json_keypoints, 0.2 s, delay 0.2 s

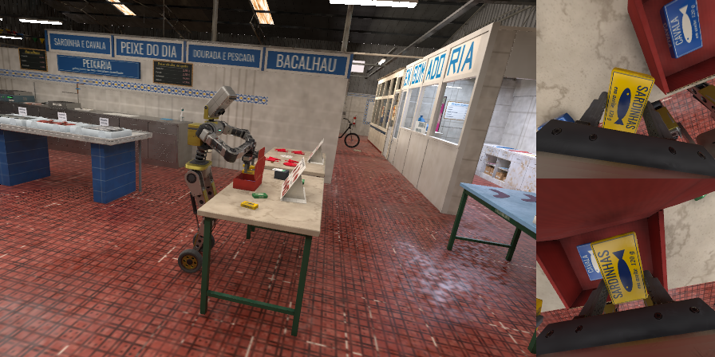R 369 -76 135, 0 0 -100, -9 -100 0, 59. L 348 172 117, -1 0 -100, -69 -72 0, 59. Base. Camera 711 -2341 711, -7 96 -26, 99 10 10
{"right": {"points": [369.6, -75.6, 255.1, 372.4, -36.3, 135.0, 365.6, -115.5, 135.2]}, "left": {"points": [348.9, 171.7, 236.7, 320.8, 143.0, 116.9, 375.8, 200.2, 116.5]}, "base": [0.0, 0.0, 0.000]}

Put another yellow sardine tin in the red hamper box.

{"right": {"points": [368.9, -77.0, 255.1, 371.5, -42.2, 135.2, 365.7, -111.4, 135.1]}, "left": {"points": [359.3, 163.1, 249.2, 348.4, 129.6, 129.3, 369.1, 195.8, 129.1]}, "base": [0.1, 0.0, 0.000]}
